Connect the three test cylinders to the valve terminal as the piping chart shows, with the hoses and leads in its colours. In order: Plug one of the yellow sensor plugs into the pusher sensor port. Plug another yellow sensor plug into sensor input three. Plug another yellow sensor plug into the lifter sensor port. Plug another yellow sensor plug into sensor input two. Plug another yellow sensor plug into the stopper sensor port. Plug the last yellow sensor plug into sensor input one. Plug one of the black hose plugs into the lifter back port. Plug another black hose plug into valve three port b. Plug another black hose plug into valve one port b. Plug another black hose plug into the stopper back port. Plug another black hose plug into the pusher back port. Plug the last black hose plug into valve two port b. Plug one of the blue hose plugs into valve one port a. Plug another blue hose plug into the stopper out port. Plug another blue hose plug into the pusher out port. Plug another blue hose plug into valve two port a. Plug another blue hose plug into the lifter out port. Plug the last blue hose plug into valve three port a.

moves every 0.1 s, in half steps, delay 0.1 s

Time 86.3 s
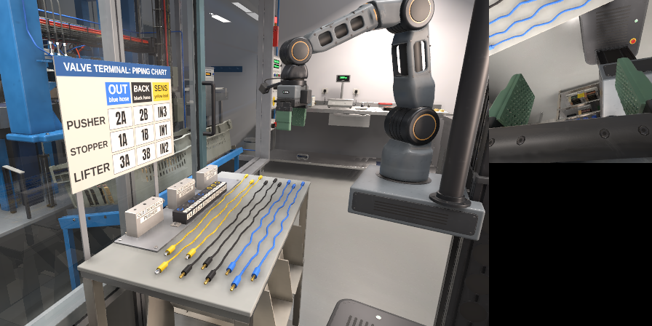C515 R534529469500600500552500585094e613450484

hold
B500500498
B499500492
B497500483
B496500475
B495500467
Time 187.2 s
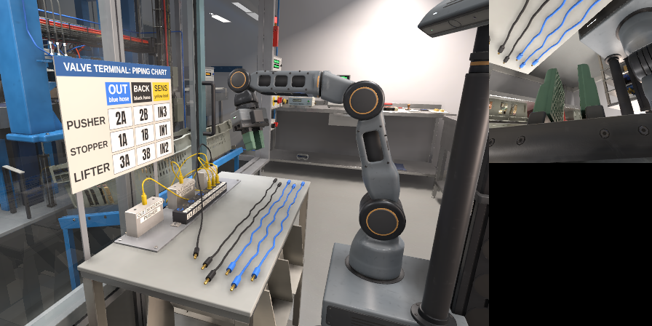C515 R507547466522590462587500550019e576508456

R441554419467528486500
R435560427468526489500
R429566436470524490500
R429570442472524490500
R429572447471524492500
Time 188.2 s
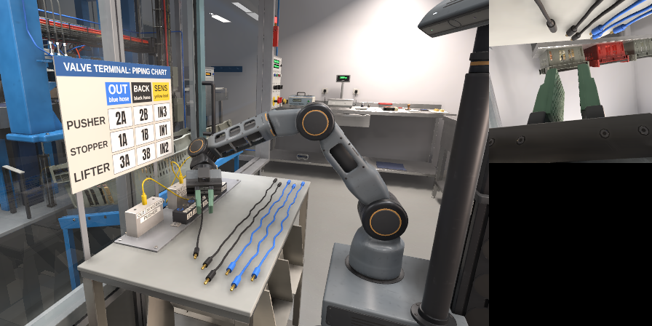C515 R474581437509554417599500511019e547524460

R484520491
hold
R498502499
R498500499500502500500
R500500500
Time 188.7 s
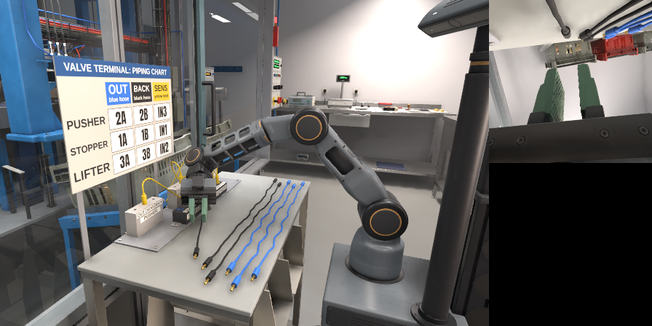C515 R472583436507552415600500508019e545525461

hold
R500504500
R498516490500504500500
R496532479500508500500
R498540473500506500500
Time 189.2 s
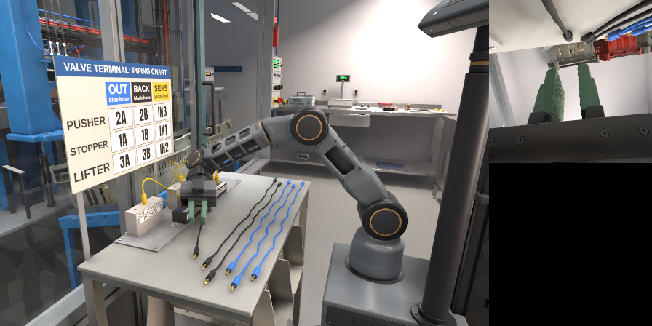C515 R472587434504552415600500505019e545525460

R499542471500504500500
R499532471
R502522470
R505512472
R507506473
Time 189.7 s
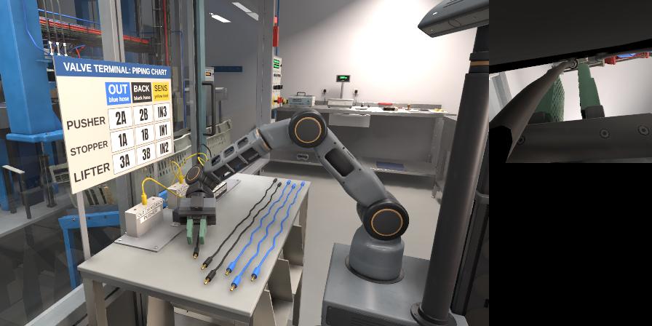C515 R472595426502552415600500503019e543526457

R506504476
R505504483
R502504490
R500504496
hold
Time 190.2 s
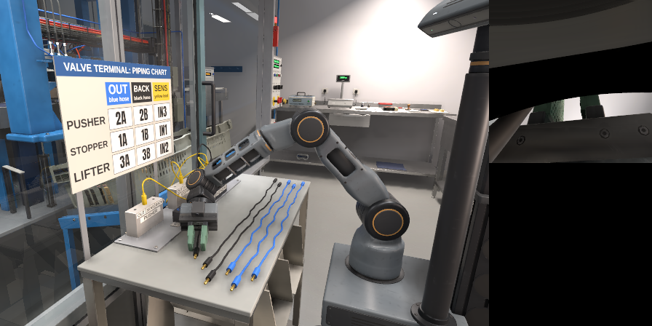C515 R473596422502552415600500503019e544526455

R500502500500500500481
hold
hold
hold
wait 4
R500492500506500500500
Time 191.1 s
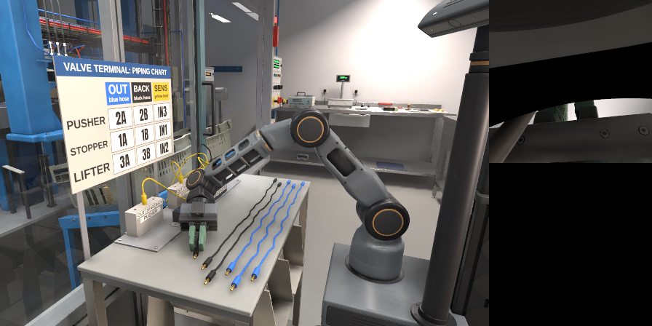C515 R473596422502552415600500503011e544526455

R499482502515500500500
R498470504525500502500
R498464504532498500500
R500458504540496502500
R500456504545494501500
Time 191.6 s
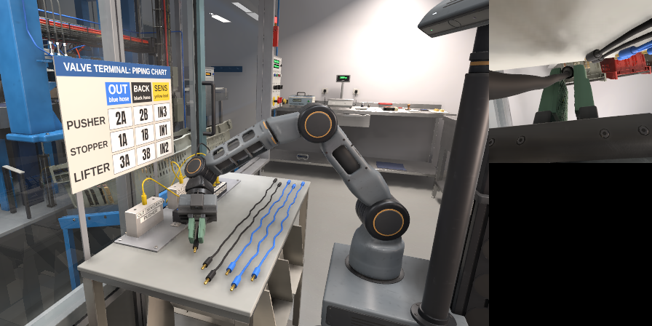C515 R473589422503569428600500504011e550520452

R500456504549494503500
R500458506549494503500
R501460507548492505500
R501462507548492505500
R501464507548492505500
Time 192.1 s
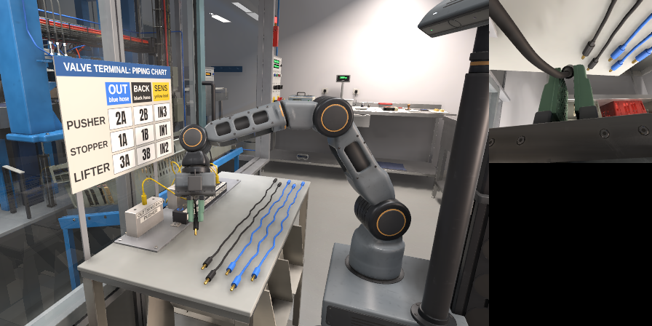C515 R473578424503594465599500511011e555517446

R501462509547492507500
R502464512547490507500
R503464514547488507500
R502466516546488508500
R504464521546488510500
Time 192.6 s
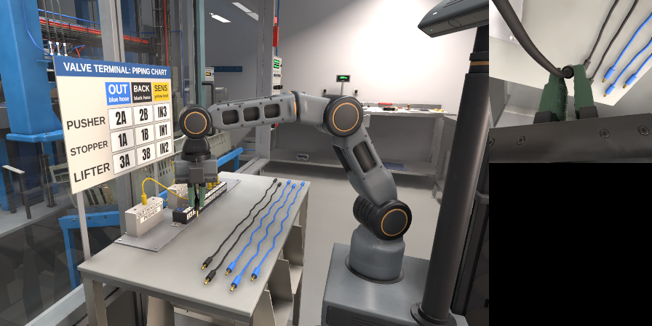C515 R474567427498600510598500521011e558516440

R506462526546484510500
R507460535543480511500
R508460549540476512500
R511458563536472513500
R514462582526468511500
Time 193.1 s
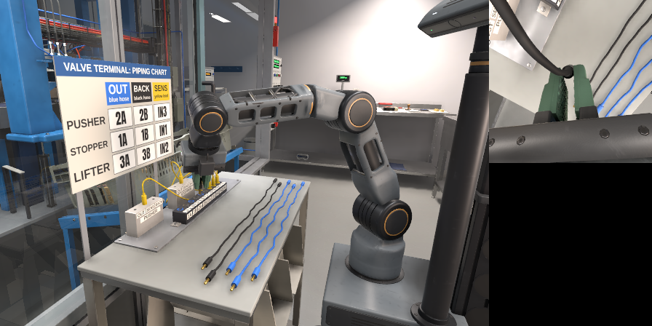C515 R475557437481587546592500539011e567511440

R515468599516464509500
R516478606508464506500
R516486606502466501500
R515496606498466499500
R513504605497468497500
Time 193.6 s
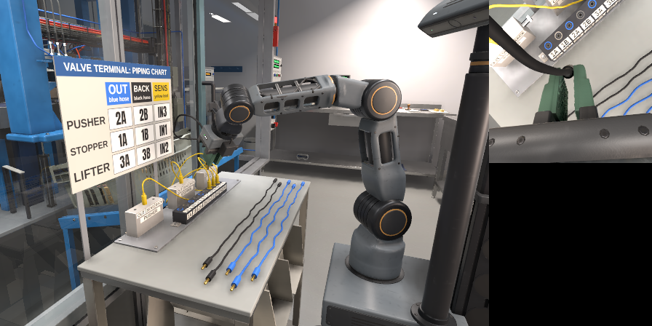C515 R479550465461581544574499567011e584506449

R508510605496470494500
R502516605494468493500
R491520605494466493500
R479526597496464494500
R465550574500466496500
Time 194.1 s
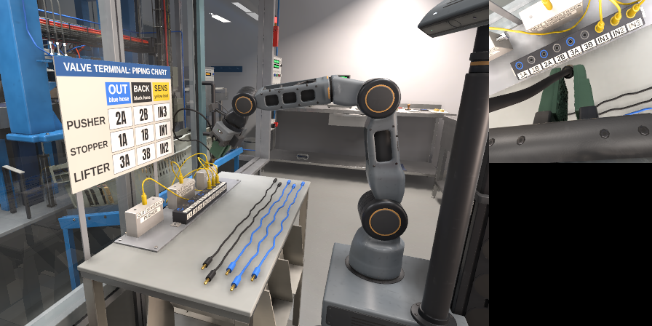C515 R479554494454585526550500587011e581507455

R457570547501472498500
R467578521501482498500
R487576505
R498562499
R499550497500498500500
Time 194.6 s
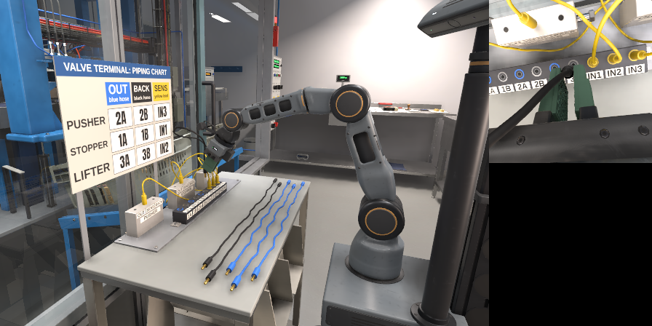C515 R472573503452586518534500594011e571510460

R501536498
R501524498
hold
R500504500
hold
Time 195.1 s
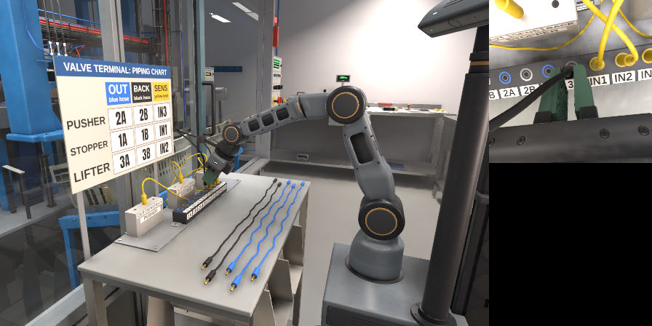C515 R472580503452586517534500594011e569511461

hold
hold
hold
hold
hold
R500506500
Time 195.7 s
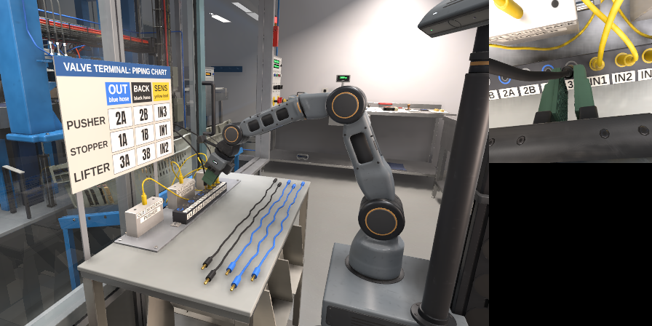C515 R472580503452586517534500594011e569511461

R500512500
R500516500
R500514500
R500510500
R501506498499500497500
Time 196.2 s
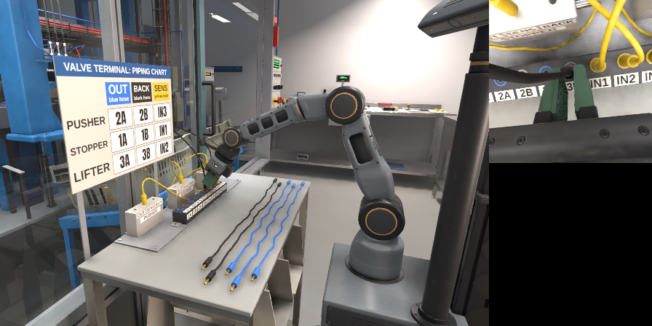C515 R472583503451585518534500594011e568511461

hold
hold
R501514498
R501524498
R500530500
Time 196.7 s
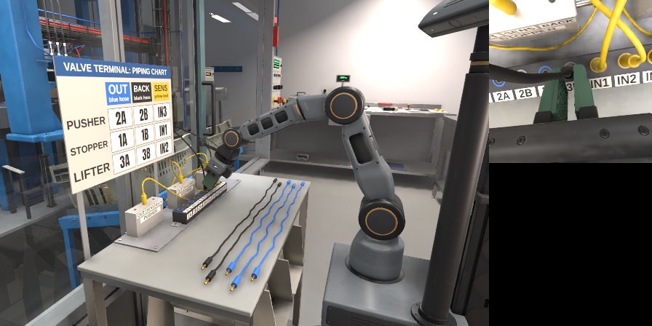C515 R472585503451585518534500594011e568512461

R503530499
R500530500
R500520500
R500510500
R500500500
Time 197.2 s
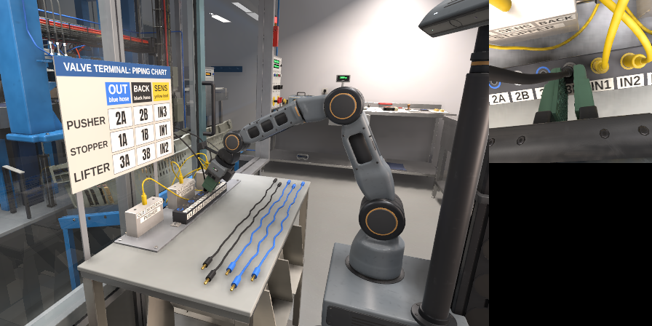C515 R472586503451585518534500594011e568512461

R500498500
hold
hold
R500498500500500500510
R500498500500500500508
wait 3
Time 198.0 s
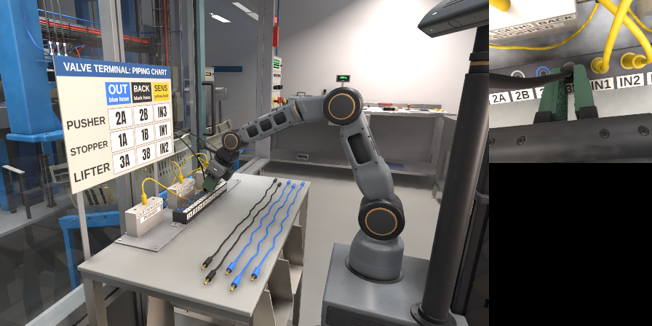C515 R472586503452586517534500594014e567512462

hold
R505494498
R510480496
R521460491499502497500
R530442486497506492500
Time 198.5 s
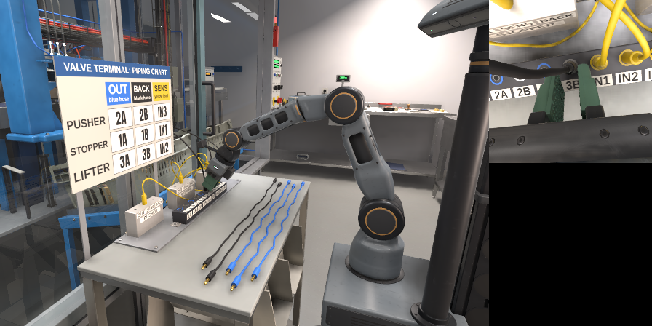C515 R473582502452586517534500594019e571510460

R536426480495510487500
R540412476492514482500
R542406467490520478500
R538408460486526472500
R535416452482528471500
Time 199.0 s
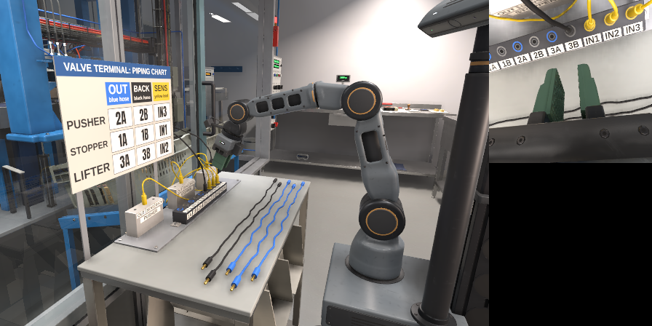C515 R484560495468594516546500589019e578508456

R527428444480530470500
R521442439478534469500
R512458436477534471500
R505470431476534475500
R501482429475536477500
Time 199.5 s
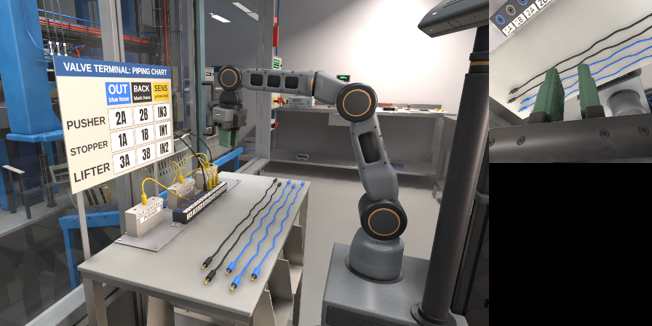C515 R490543479498600502571500571019e570510456

R497492429472536478500
R494500426471536481500
R494510426470536483500
R492518425469536485500
R491526429469536487500
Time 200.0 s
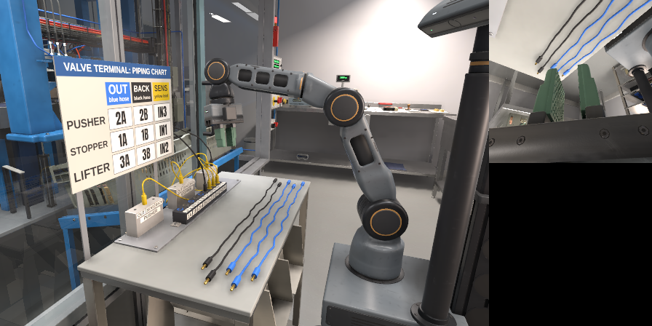C515 R489543459512596475590500543019e564512455

R492532430467536491500
R493542432466536492500
R493552434466536494500
R493560439465536496500
R497568445466536499500
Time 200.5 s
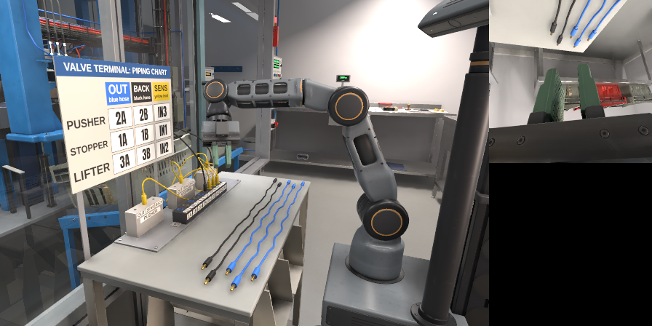C515 R487554441505583444599501510019e568510454

R497576449465536501500
R496582453466536503500
R495582459468534504500
R497574466472530506500
R496562474478526506500
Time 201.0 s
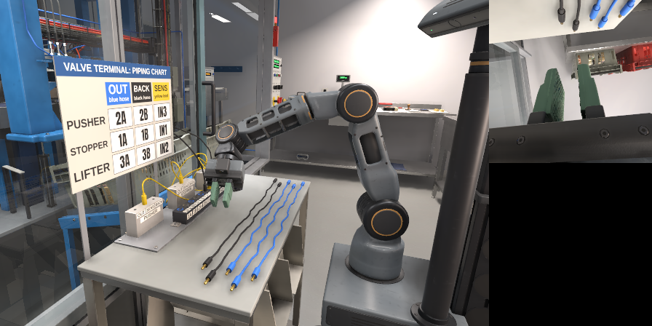C515 R487575428483562423598500478019e571509453

R497548481482520506500
R498532488490512504500
hold
hold
hold
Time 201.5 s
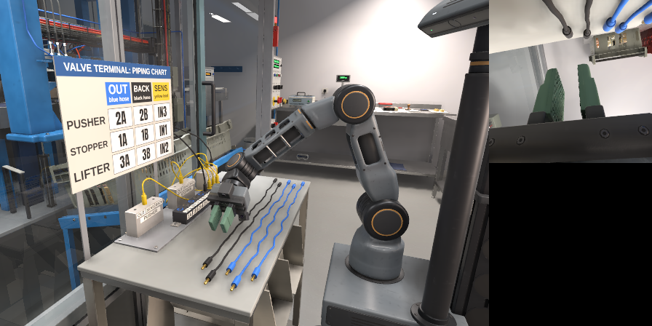C515 R486583424471552420594500466019e570510453

R494516493
R489534485498500499500
R486542477
R487540475
R489532474
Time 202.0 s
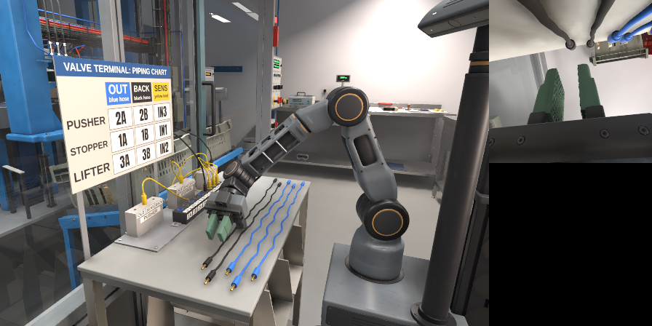C515 R484590420471552419594500466019e563513452

R491522475
R494512472
R496506472
R497504477
R496504483
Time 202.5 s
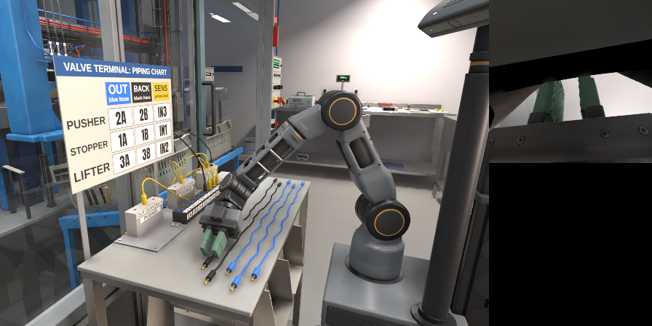C515 R482595413471552420594500466019e560514450

R498504490
R500504496
hold
R500502500
R500502500500500500480
hold
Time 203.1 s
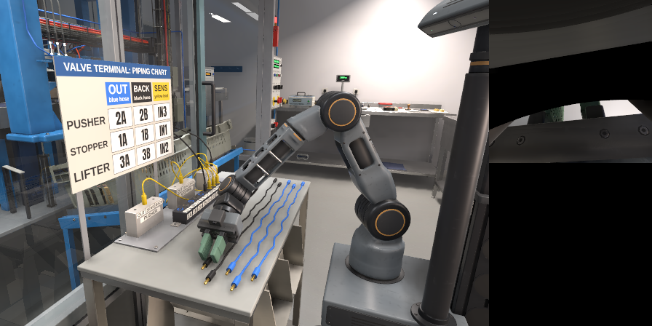C515 R481596411471552420594500466019e559514450

hold
hold
hold
hold
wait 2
R500486504505498498500
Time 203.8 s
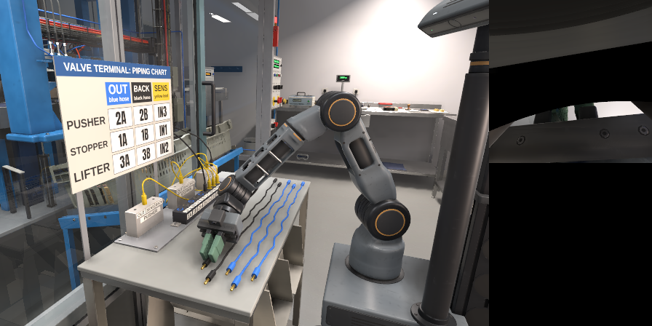C515 R481596411471552420594500466011e559514450

R499468508513496495500
R498452516520490493500
R496444524525484493500
R494438536529476493500
R492434544531470493500
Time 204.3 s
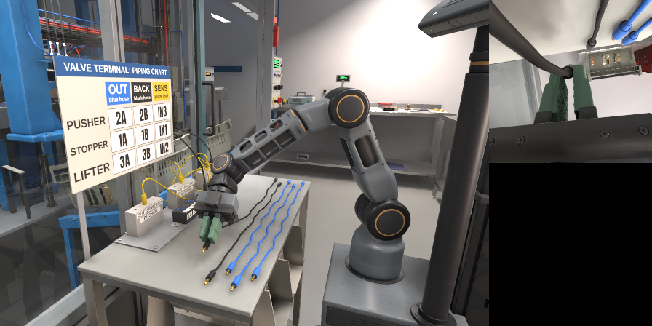C515 R480583417484568428598500478011e565512450

R492436546532466496500
R493438549531466498500
R493442549533466499500
R495446550532464500500
R495450548532462502500
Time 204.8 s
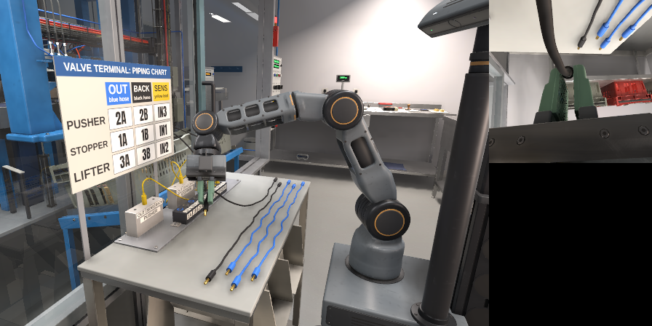C515 R478566430505587451599501511011e560514450

R495454548530464506500
R493456547529464508500
R496460546529464508500
R496464546530464510500
R498466547529464514500
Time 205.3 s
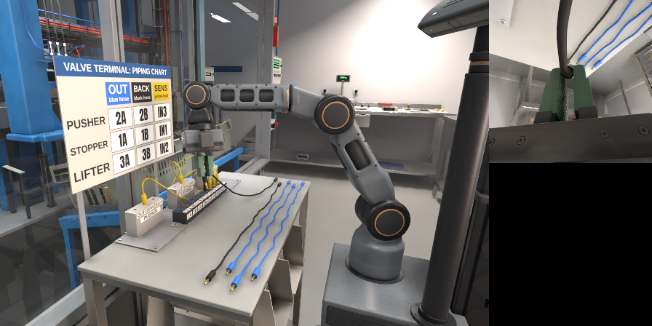C515 R477554443509598480590500543011e556516450

R499470545528464516500
R499474545527464518500
R499478545526466520500
R499484545526466522500
R498492542523466523500
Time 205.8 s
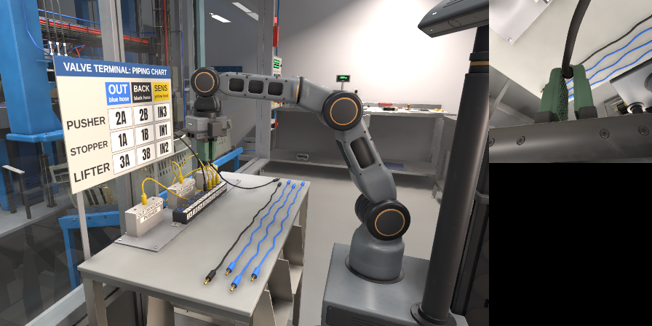C515 R476548456493600506571500571011e563513450

R497500540522468524500
R494512536522468526500
R492526534519468527500
R488552528516468528500
R485578520513470527500
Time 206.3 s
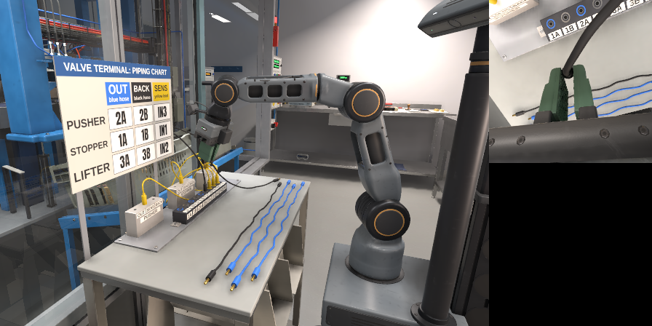C515 R474554466465592518545500589011e576508450

R484594513509478521500
R481598509505486513500
R475586509503494508500
R465568511500498504500
R462544514
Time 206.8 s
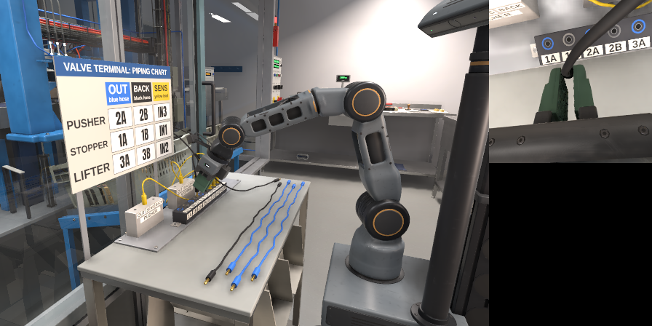C515 R468577469452586517534500594011e572509451

R463522515
R471508512
R477504508
hold
hold
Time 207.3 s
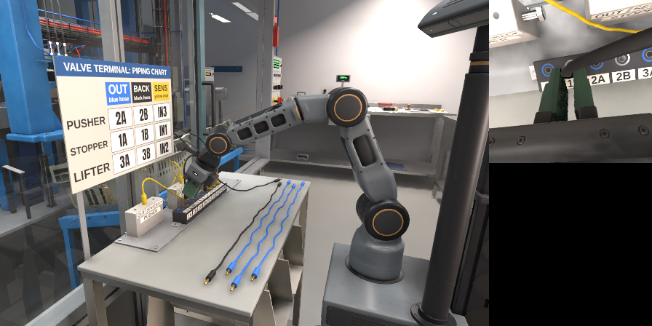C515 R461580472452586517534500594011e565512453

hold
R500500500
hold
R500506500
R498514499
R498516499
R500514500
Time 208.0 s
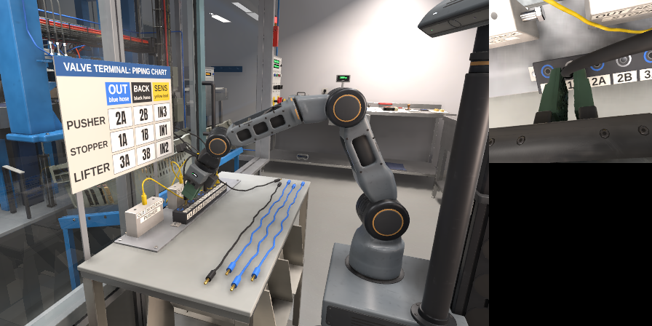C515 R460582472452586517534500594011e564512453

hold
R500506500
hold
hold
R500514500
R500524500
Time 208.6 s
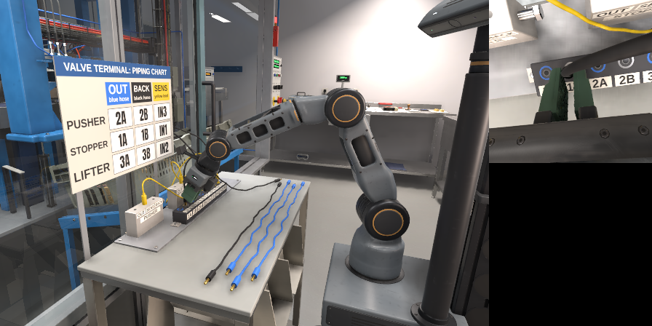C515 R460584472451586517534500594011e564512453

R500530500
R503530499
R501530498
R500522500
R500510500
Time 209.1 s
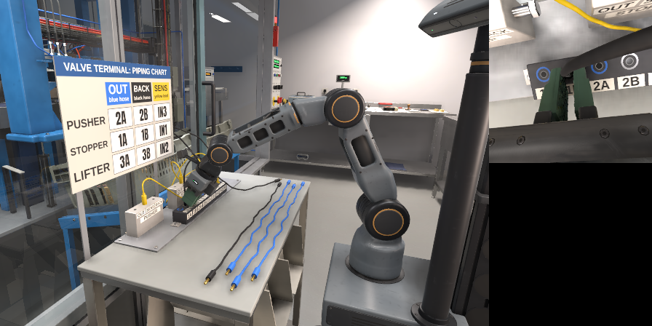C515 R460586472450585518534500594011e563513453

R500500500
R500498500
hold
hold
hold
R500498500500498500510
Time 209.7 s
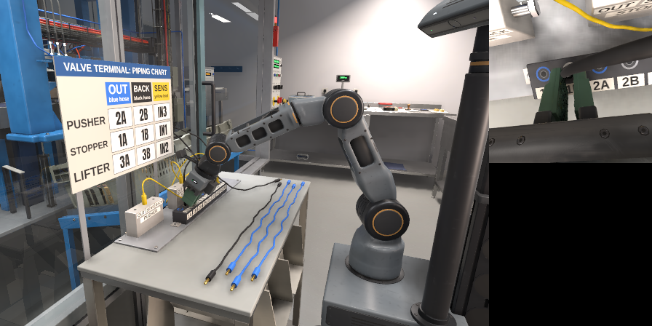C515 R460586472452586517534500594011e563513453

R501498498500498500508
R501498498500500500500
hold
hold
hold
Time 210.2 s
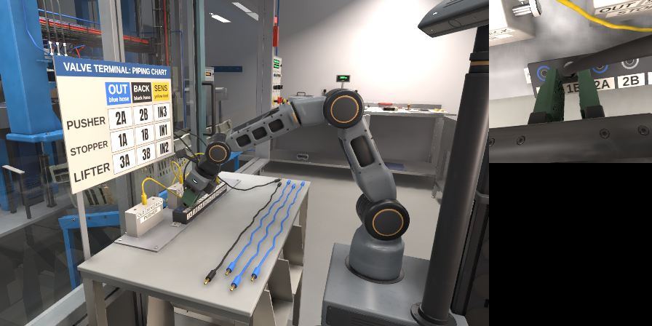C515 R461586471452586517533500594019e563513453

R502498501
R507488499
R515474495501500498500
R527454492498498495500
R539440490497496492500
R551426491496494488500
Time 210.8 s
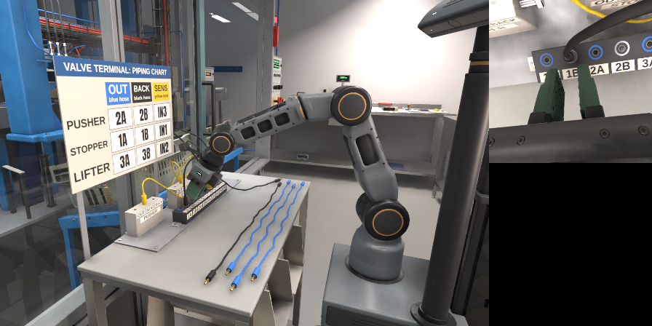C515 R466576470455588515532500595019e570510452

R561420493494492482500
R565418499492488477500
R569420507493486475500
R571424517493484471500
R575428527492480466500
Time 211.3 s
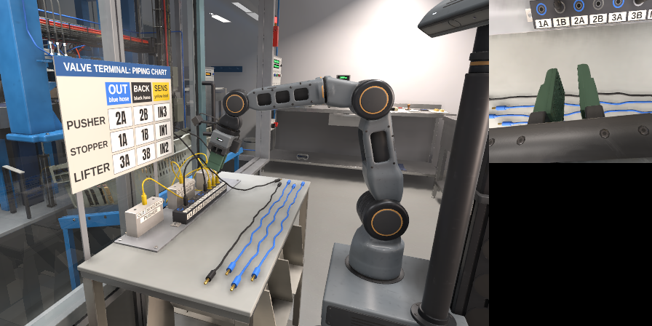C515 R484554471472596506521500598019e581507452

R573438543494478463500
R572450560496476462500
R569466574497474460500
R565478583499474461500
R557492591501474461500
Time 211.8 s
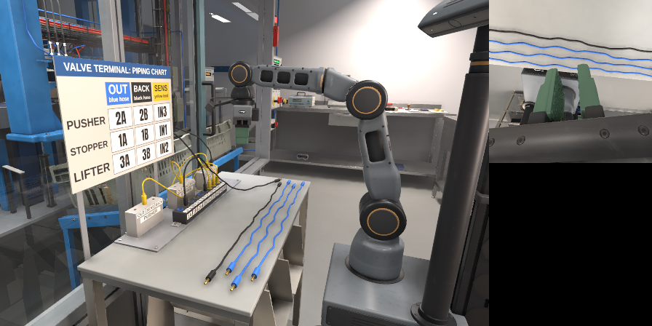C515 R503542487506600500497500600019e577508456

R554502598503472460500
R549512601505472461500
R545520601506474464500
R541530599510474465500
R537540600512474466500
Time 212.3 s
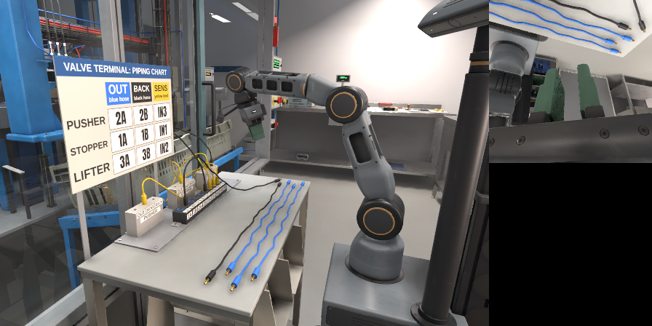C515 R516546514538592510472501596019e569512465

R532550596512474466500
R527558591514474467500
R523564585515476469500
R519570579515476469500
R517578574517476470500
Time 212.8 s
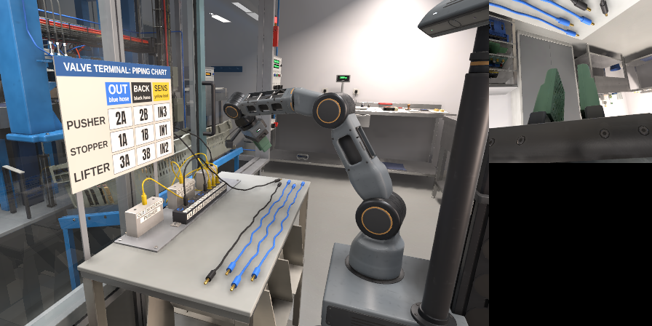C515 R524561538558575532451501587019e563517473

R516582565518476473500
R515578554519478475500
R512570544517480479500
R508556532513484484500
R507542520510488487500
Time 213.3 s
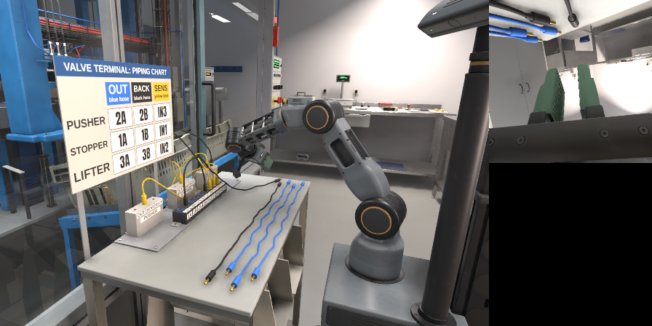C515 R527580551564555553436501577019e558522477

R504522510
hold
R500502500
R500502500
hold
